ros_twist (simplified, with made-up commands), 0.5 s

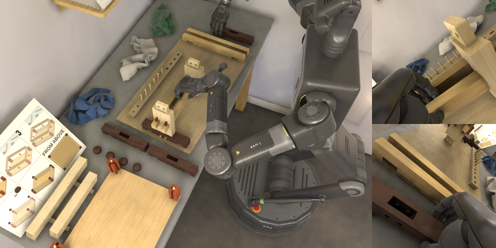R 441 -524 28, 1 -1 -100, 25 97 0, 40, tips 15 19 125, 21 74 125, 4 75 125, -12 74 122, -28 76 109. L 492 29 134, 20 -3 -98, -94 26 -20, 15, tips 15 -31 124, 21 -61 125, 4 -62 125, -13 -62 121, -27 -57 108. Base. Camera 245 868 1223, 16 -53 -83, -97 -25 -3

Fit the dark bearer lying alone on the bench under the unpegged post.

right_twist: {linear: {x: 0.000, y: 0.000, z: 0.000}, angular: {x: 0.00, y: 0.00, z: 0.00}}
right_gripper: {position: 0.019}
right_thumb: {thumb_x: 0.000, thumb_y: 0.014, thumb_z: -0.003}
right_index: {index_x: 0.000, index_y: -0.008, index_z: 0.000}
right_middle: {middle_x: 0.000, middle_y: -0.004, middle_z: -0.002}
right_ring: {ring_x: 0.000, ring_y: -0.006, ring_z: -0.001}
right_little: {little_x: 0.000, little_y: -0.011, little_z: 0.000}
left_twist: {linear: {x: 0.000, y: 0.000, z: 0.000}, angular: {x: 0.00, y: 0.00, z: 0.00}}
left_gripper: {position: 0.000}
left_thumb: {thumb_x: 0.000, thumb_y: 0.000, thumb_z: 0.000}
left_index: {index_x: 0.000, index_y: 0.000, index_z: 0.000}
left_middle: {middle_x: 0.000, middle_y: 0.000, middle_z: 0.000}
left_ring: {ring_x: 0.000, ring_y: 0.000, ring_z: 0.000}
left_little: {little_x: 0.000, little_y: 0.000, little_z: 0.000}
cmd_vel: {linear: {x: 0.000, y: 0.000}, angular: {z: 0.000}}
